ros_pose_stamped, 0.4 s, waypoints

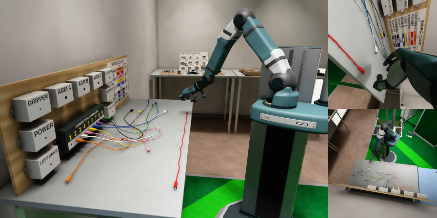R -75 -543 89, -49 -25 -84, 36 -93 7, 20, tips 17 24 106, 17 74 108, 6 43 74. Base. Camera 1157 134 491, -78 -55 -31, -58 82 -1
pose: {position: {x: -0.0745, y: -0.5431, z: 0.0888}, orientation: {x: 0.944, y: 0.168, z: -0.273, w: 0.085}}
gripper: {position: 0.0201}
thumb: {thumb_x: 0.0170, thumb_y: 0.0235, thumb_z: 0.1064}
index: {index_x: 0.0166, index_y: 0.0739, index_z: 0.1076}
middle: {middle_x: 0.0064, middle_y: 0.0433, middle_z: 0.0745}
base: {forward: 0.0000, left: 0.0000, turn_left: 0.000}

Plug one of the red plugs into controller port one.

pose: {position: {x: -0.0756, y: -0.5428, z: 0.0627}, orientation: {x: 0.943, y: 0.168, z: -0.273, w: 0.085}}
gripper: {position: 0.0176}
thumb: {thumb_x: 0.0170, thumb_y: 0.0225, thumb_z: 0.1064}
index: {index_x: 0.0173, index_y: 0.0679, index_z: 0.1075}
middle: {middle_x: 0.0065, middle_y: 0.0433, middle_z: 0.0737}
base: {forward: 0.0001, left: 0.0000, turn_left: -0.001}
